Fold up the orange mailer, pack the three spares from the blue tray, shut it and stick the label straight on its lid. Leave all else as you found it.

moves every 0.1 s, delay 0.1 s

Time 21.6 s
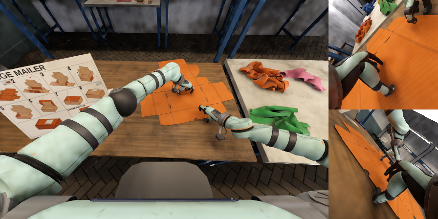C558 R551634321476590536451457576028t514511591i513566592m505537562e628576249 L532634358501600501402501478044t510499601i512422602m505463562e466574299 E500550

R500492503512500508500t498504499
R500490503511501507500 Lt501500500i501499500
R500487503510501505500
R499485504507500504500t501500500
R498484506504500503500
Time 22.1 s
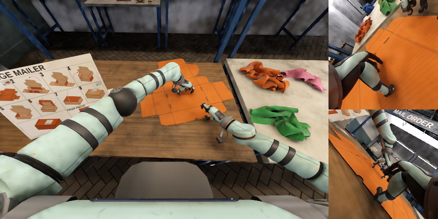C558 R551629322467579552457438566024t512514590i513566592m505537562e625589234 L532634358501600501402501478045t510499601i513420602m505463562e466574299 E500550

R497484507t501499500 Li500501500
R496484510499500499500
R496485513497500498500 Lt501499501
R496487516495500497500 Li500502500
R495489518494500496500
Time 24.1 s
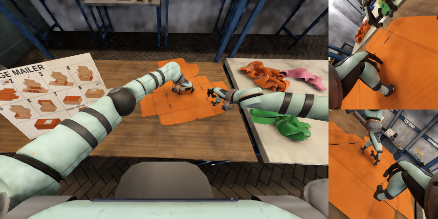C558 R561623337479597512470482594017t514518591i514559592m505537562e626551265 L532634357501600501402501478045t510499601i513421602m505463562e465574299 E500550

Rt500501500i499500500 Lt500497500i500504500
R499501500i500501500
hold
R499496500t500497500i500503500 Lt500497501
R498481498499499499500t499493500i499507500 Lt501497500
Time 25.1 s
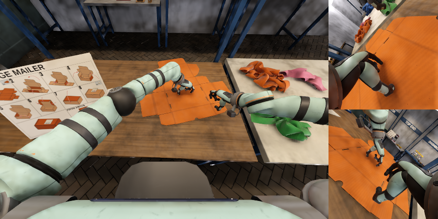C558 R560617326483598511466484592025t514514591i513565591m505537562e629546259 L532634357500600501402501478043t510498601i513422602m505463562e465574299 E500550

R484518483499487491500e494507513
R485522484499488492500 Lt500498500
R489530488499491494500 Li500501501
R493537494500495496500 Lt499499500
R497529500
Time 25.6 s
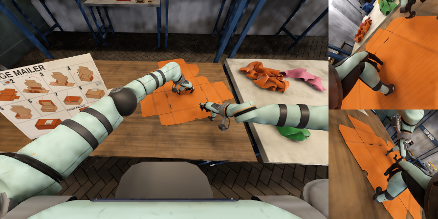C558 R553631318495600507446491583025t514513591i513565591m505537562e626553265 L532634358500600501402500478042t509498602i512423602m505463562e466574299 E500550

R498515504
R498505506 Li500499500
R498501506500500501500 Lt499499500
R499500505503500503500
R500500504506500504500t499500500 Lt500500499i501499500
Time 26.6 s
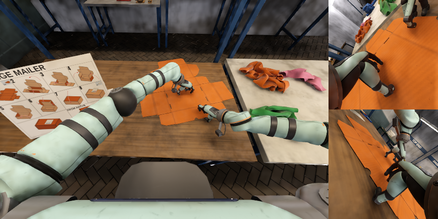C558 R552636321484596524447471580026t514512591i513565591m505537562e627566260 L532634358501600501402501478043t509499601i513423602m505463562e466574299 E500550

R500497502512500509500e503525473 Lt500501501i501498500
R500496502513500509500 Li501497500
R499494501513500508500t498502500
R499492502512500508500t497503499
R499490503511500507500 Li500499500
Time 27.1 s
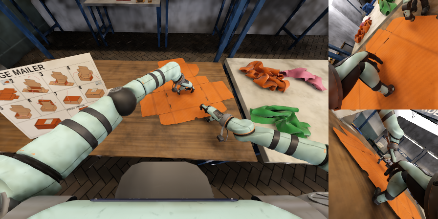C558 R551632321471585543453448571028t514511591i513565591m505537562e628577246 L532634358500600501402500478045t508499601i513420602m505463562e465574299 E500550

R499486504510501505500t498504499
R499484505507501504500t500501500 Lt501500500i499501500
R499483506504500503500t501500500
R497483508t501499500
R496484511499500499500 Li499502500
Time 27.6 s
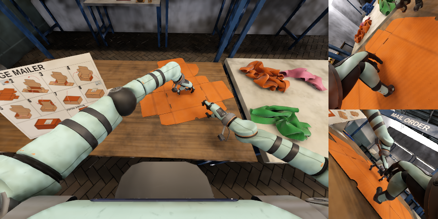C558 R551625324465577553457436564025t512514590i513565591m505537562e626585236 L532634357500600501402500478045t508500601i513420602m505463562e465574299 E500550

R495485513497500498500 Lt503500500
R495486516496500497500
R495488518495500496500 L497506499i500502500
R494492518493500495500 Li500503500
R494495519492500495500e495470536
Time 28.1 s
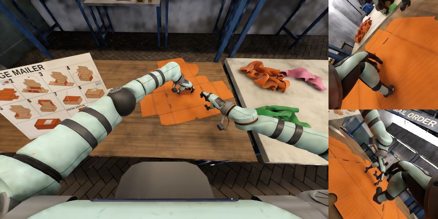C558 R549618332469582548454443568025t513513590i513565591m505537562e628574250 L532634357500600501402501479045t509500600i513420601m505463562e465574299 E500550

R495497520491500494500 Lt503499501
R495499520490500494500 Lt501499501i499503501
R500502523490500493500 Li499503501
R506505526490500493500 Lt502499501
R508509527490500493500
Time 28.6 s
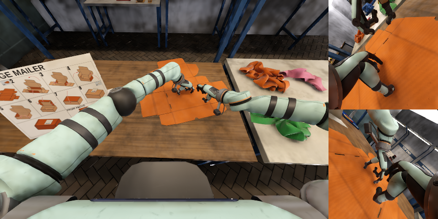C558 R548619343478592533449461577025t513513590i513565591m505537562e623560269 L532634357500600501402500478044t508499601i512421602m505463562e465574299 E500550

R509511524490501494500t501502500i501497500
R512504509489505497500t501504500i501495500
R516496491488510500500t501504500 Lt502499500i500503500
R518495478489512503500i500496500
R519499472491513505500t500502500
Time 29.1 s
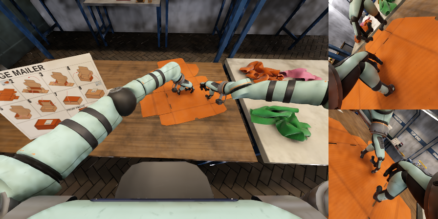C558 R556622347485598515456480587020t514517590i514561591m505537562e618547277 L532634357500600501402500478044t509499601i512422602m505463562e466574298 E500550

R519504467496514508500t500502500 Li501502501
R518507466500513509500
R511504478501508506500t500502499i501496499
R503501493t500501500i500499500 Lt502500500
R499500500i500501500
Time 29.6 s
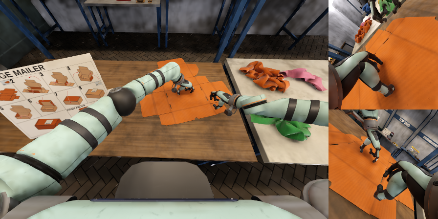C558 R563624333476596514476480595016t514519590i514558591m505537562e627550262 L532634358501600501402501478044t509499601i512422602m505463562e465574299 E500550

R499500500500500500500
Li501502500
hold
R499497499t500497500i500503500 Lt502499501
R495488495499496497500t499493500i499506500
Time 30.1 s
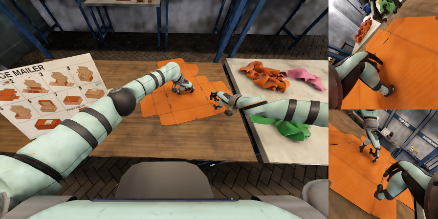C558 R564624333475596514477480595016t514520590i514559591m505537562e627550262 L532634358501600501402501478044t509499601i513422602m505463562e465574299 E500550

R490481489499492495500e498478503
R485490484499489492500 Lt503499500
R482504480498487490500
R481512478498486489500 Lt502499500
R483517479499486490500
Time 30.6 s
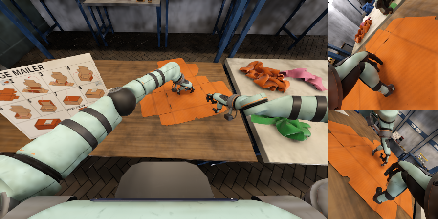C558 R557621324486599509458486590025t513513590i513565591m505537562e626544264 L532634357500600501402501478044t509499601i513421602m505463562e465574299 E500550

R486529484499489493500
R491539490499493495500
R495531497
R497516503
hold
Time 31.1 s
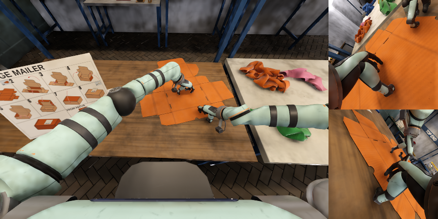C558 R553636318495600507444492583025t513513590i513565591m505537562e623554270 L532634357500600501402501478044t509499601i513422602m505463562e465574299 E500550

R500501501500500500500
Rt501500500
Ri500501500 Li501502501
hold
R499501503
R498501506501500501500 Lt503500501
R498500506504500502500
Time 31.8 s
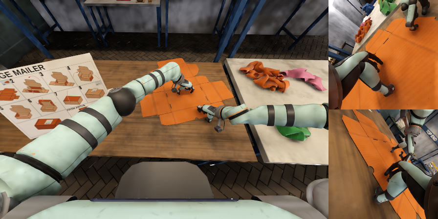C558 R552637320495600507444492583025t514513590i513566591m505537562e623554271 L532634358501600501402501478044t509499601i513422602m505463562e465574299 E500550

R499500503507500504500
R500499501508500506500
R500499501510500507500
R500498502511500508500
R500498502512500508500t499500500 Lt502500500i500501500
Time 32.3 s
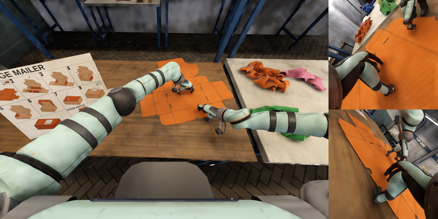C558 R552636321487597520445476580026t514513590i513566591m505537562e625560265 L532634358501600501402501478044t509499601i513422602m505463562e465574299 E500550

R500498501512500508500
R500497501512500509500t498501500e504524475
R500496502512500508500 Lt503501501i501501500
R500496502510500507500t499502500
R500497502508501505500
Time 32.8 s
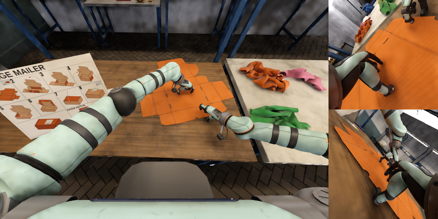C558 R552634322474589538450453573027t514511591i513566591m505537562e628570253 L532634358500600501402501478043t508499601i513422602m505463562e465574299 E500550

R499498502505501503500t498503499 Lt503501500
Rt498504499
hold
Lt503502500i501500500
Rt498505498
R499499503502499501500
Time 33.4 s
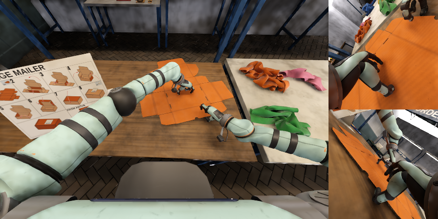C558 R552633322471586543452448571027t514511591i513566591m505537562e628574248 L532634358501600501402501478044t508499601i513422602m505463562e465574299 E500550

R498498502505499503500t498505498 Lt504501501i500499500
R498497502507500505500
R499497500509500506500 Lt505500501
R499496499510500507500e489536465
R500496499510500507500e484539462
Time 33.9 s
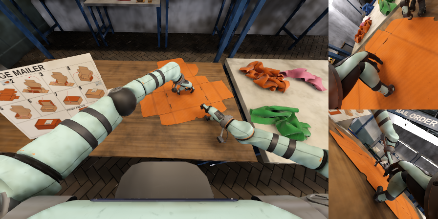C558 R551632322466580550455440566022t512516589i513566591m505537562e627582240 L532634357500600501402500478044t509499601i513422602m505463562e465574299 E500550

R501496499509501506500t500499500e482536465 Li499500501
R502497499508502505500t500498501e491516483
R501496499509501506500t500497501
R499494499508499506500t500496501
R499492500506499504500t500497501
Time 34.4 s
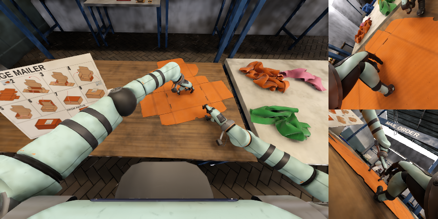C558 R552630322458566562463425555023t513516590i513566591m505537562e623593230 L532634358501600501402501479044t509499601i513421602m505463562e466574299 E500550

R499489503504500502500
R498488504502500501500
R498490503
Li499499499
hold
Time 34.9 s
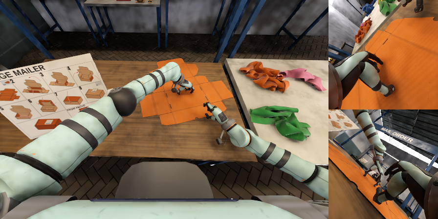C558 R552625323455560566466420550026t513513591i513566591m505537562e623591231 L532634358501600501402501479044t509499601i513422602m505463562e465574299 E500550

Rt501500500
hold
Re503495506
Re508483518
Re511473528
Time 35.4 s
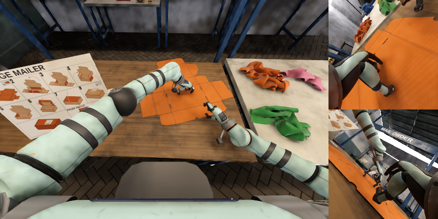C558 R552625323455560566466420550026t513513591i513566591m505537562e624590232 L532634358500600501402500479045t509499601i512421601m505463562e465574299 E500550

Re509471531 Li500500501
Re506473531
R499499500e503474531
Re500476530 Lt505501500
Re498477528
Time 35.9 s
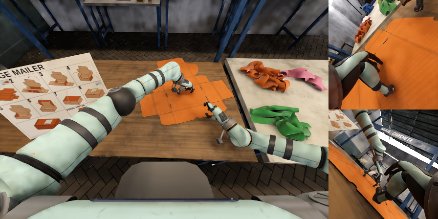C558 R552624323455560566466420550026t513513591i513566591m505537562e628575248 L532634357500600501402501479044t509499601i512421602m505463562e465574299 E500550

Re495479528
Re494479528
Re492481528 Li501500500
Re490482528
Re487482529
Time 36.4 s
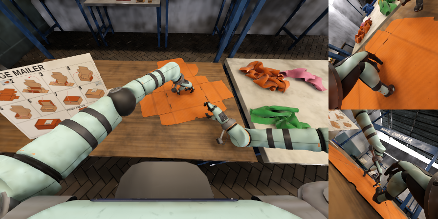C558 R552625323455560566466420550026t513513591i513566591m505537562e625564263 L532634358501600501402501479045t509500601i512421602m505463562e465574299 E500550

Re486483528 Lt505500501
hold
Re496496507
Lt504500501i500501500
hold
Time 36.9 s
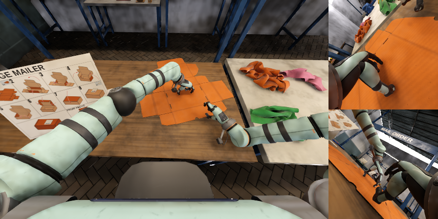C558 R552625323455560566466420550026t513513591i513566591m505537562e621557273 L532634357500600501402501478045t510499601i513421602m505463562e465574298 E500550

hold
R499494501494500496500e504488496 L498505498t505500500
R499488502488500492500e508476491 L498503498
R499486501486500490500e508473489 Lt503500500
R498486500486500490500e507474489 L498503496500500498500t503500500
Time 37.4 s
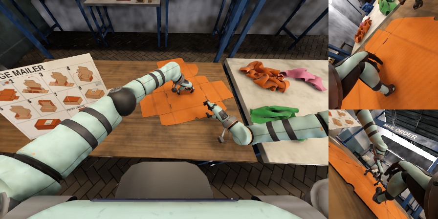C558 R552623323459568560462427557026t514513591i513566591m505537562e622552271 L531634357500600501402500479045t510499601i513421602m505463562e465574298 E500550

R498487500486501490500e505476491 L494503485500502498500
R497488499486501491500e502480494 L489503473500504498500
R494491497486502491500 L485503467500504499500t504501501e454513504
R493493495486504491500 L485503466499504499500e461508502
R493496493486505492500 L486503465498505498500t504502501
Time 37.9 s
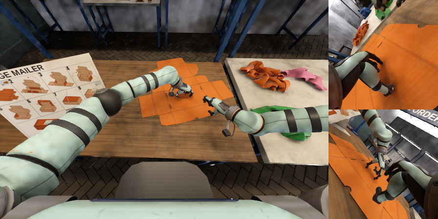C558 R551618322474588540452452574026t514513591i513566591m505537562e623540268 L528634348500600502401501483043t509498601i513422602m505463562e449578300 E500550

R494499491486506492500 L486503465499505499500
R494499491486507492500 L486503466499505499500t504503500
R494499492487507492500 L487503466499505499500
R495499495492504495500e490492511 L487503466499505499500t504503500
L486503466498505499500
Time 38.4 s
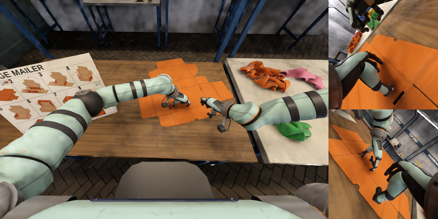C558 R549617317491598518457480588026t514513591i513566591m505537562e617530275 L522634331501600502400501492044t508499601i513422602m505463562e433580300 E500550

L487503466498505499500i500499500
R500499499 L487503466499505499500
L487503469499504499500t505501501
L488503473499504499500
L492503480
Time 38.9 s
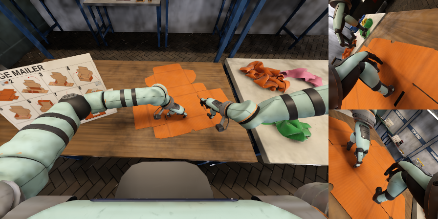C558 R548618317492598516457482589026t514513591i513566591m505537562e616530276 L516634315501600501400501501045t508500601i513421602m505463562e422581297 E500550

L495503487499501499500t508501500
hold
hold
L498503497
Lt506500501
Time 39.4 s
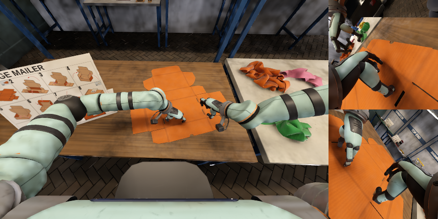C558 R548618317492598516457482589026t513513591i513566591m505537562e616530276 L514634310501600501400501504046t509500601i513421602m505463562e420582296 E500550

Li500501500
Lt506500501
hold
R499498498
hold
Lt505500500
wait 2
Re503506498
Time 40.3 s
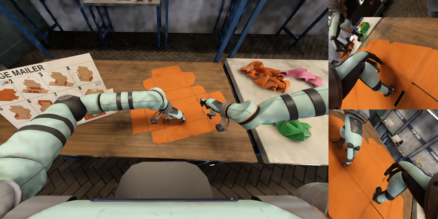C558 R548618316492598516457482589026t514513591i513566591m505537562e616530276 L514634310501600501400500504045t509500601i513422602m505463562e420581296 E500550

Re511516492 Lt507499500
R499499499e514524487 Le498506497
Re514526486
R499498499500500500500e513525486 Lt506500501
Re510527487
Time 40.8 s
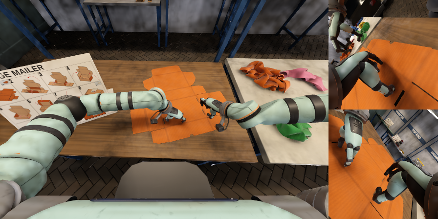C558 R548617316493599516457483589026t514513591i513566591m505537562e622538271 L514634310501600501400501504045t509500601i513422602m505463562e420582296 E500550

Re509525487
Re508527486
Re507528486
Re506529486 Lt506499500
Re504531486
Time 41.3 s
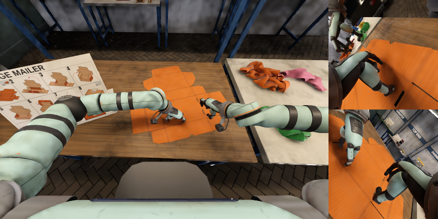C558 R548618316493599515457483589026t514513591i513566591m505537562e626553263 L514634310500600501400500504045t509500602i513422602m505463562e420582296 E500550

Re502533485 Lt505499500
Re500537484
Re497541482 Lt505500500
Re493545481
Re488549480
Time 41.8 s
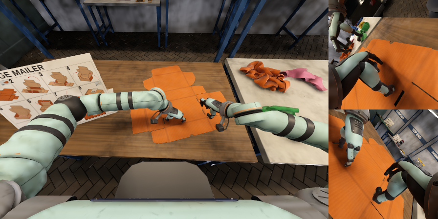C558 R548617316493599515457483589026t514513591i513566591m505537562e627571255 L514634310500600501400500504044t509499601i513422602m505463562e420582297 E500550

R506501508499499499500e489534489 L496494498499498499500t504496496i500505494
R517504524496496497500e496504505 L490478500499495499500t504489489i500511489
R524504535493495496500e500485518 L482472505500491500500t501489490i500511491
R527503538493495496500e499483522 L473484508500487502500t500493498i500503500
R527504537493494496500 L468494510499484503500t501488498i502513495m500500498
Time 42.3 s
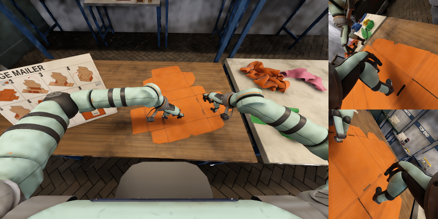C558 R556620327496600507451492587026t514513591i513566591m505537562e624581253 L508627311500600500400500494028t513489592i513433592m505463562e415578297 E500550

R526504537493494495500 L467497510499483503500t500498498i500501498m500500501
R527505537494495495500 L466498510499483503500i500499498m500500501
R527505537494495495500 L466499510499483503500m500500501
R527505537494494494500 L467499511499483503500
R526506536494494494500 L467498511499483503500
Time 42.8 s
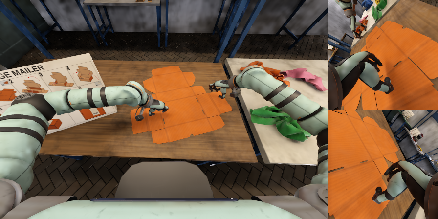C558 R571623346503600494443506582026t514513591i513566591m505537562e620576266 L492626317495600498406495466024t513486591i513435591m505463563e401573291 E500550

R521514529495495495500 L467498511499483503500
R514528519497497496500 L466498510498483503500
R507528508499499497500 L466498510498483503500
R502514501 L467498511498483503500
L467498511498483503500
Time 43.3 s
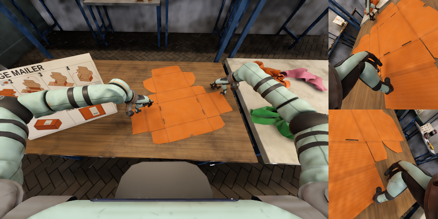C558 R581634359511598486438518576026t514513591i513566591m505537562e609579278 L472625323491599492425488435025t513486590i513435592m505463562e391568285 E500550

L467499510498483503500
L471508509498486502500
L479524507499490502500
R500501499 L488529502499494501500
R500505497 L496520498500497500500
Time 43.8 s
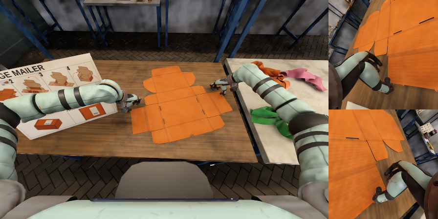C558 R581635359511598487438518576026t514513591i513566591m505537562e609579278 L457632328490598486444483419025t513486590i513435592m505463562e386567280 E500550

R501506495 L500509495
R501502493 L502503493
R502500485500501500500 L501500492500502500500
R502500473500504500500i500500501 L498499490500504500500
R502500464499506500500 L496499489500506500500
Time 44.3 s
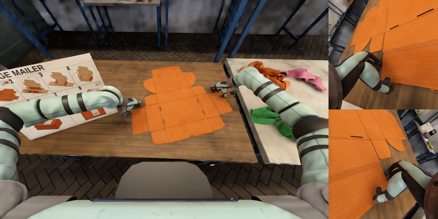C558 R582637354511599487439517577026t514513591i513566591m505537562e611580275 L457636326491599486444483419025t513486590i513434591m505463562e385571278 E500550

R501500461499506500500i500499501 L495499489500506501500
R501500461499506500500 L496499489500506500500
R501500461499506500500 L496499489500506500500
R500500461499506500500 L496499489499506500500
R499500461499506500500 L497499489499507500500
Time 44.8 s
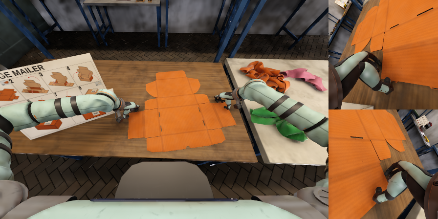C558 R582636334509599486449517584025t514513591i513565591m505537562e623577259 L455636320489599487435483426025t513486590i513434591m505463562e382569275 E500550

R499500461499506500500 L497500489500506500500
R499500461499506500500e511491474 L498500489500506500500
R499500460499506500500 L498499489500506500500
R499500460499506500500 L498499489500506500500
R499500470499505500500 L499499492500505500500
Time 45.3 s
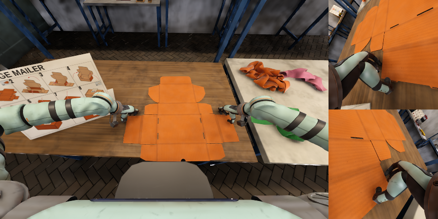C558 R581636316508599485458517589025t514513591i513565591m505537562e630570244 L453636316488599489428483433025t513486590i513434591m505463562e379568273 E500550

R499498488 L500497499i500501500
R500488500 L500487503
R500472502 L500472502
R500468499 L499468500i500499500
R500477498 L499477498i500499500
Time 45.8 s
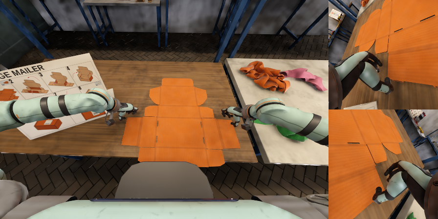C558 R581629309507598484461517591025t514513591i513565592m505537562e633563240 L453629315487599489425483436025t513486590i513435591m505463562e378563272 E500550

R500488499 L500488499
R499495499 L500495500
hold
hold
R500499499
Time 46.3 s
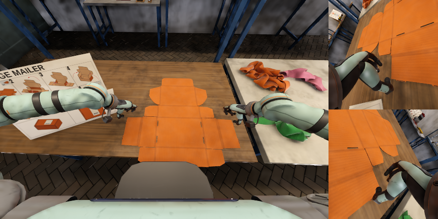C558 R581625309507598484461518591025t514513591i513565592m505537562e633558241 L453625315487599489425483436025t513486590i513434591m505463562e377559272 E500550

hold
hold
L500500500
hold
L500499499
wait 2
B499500500
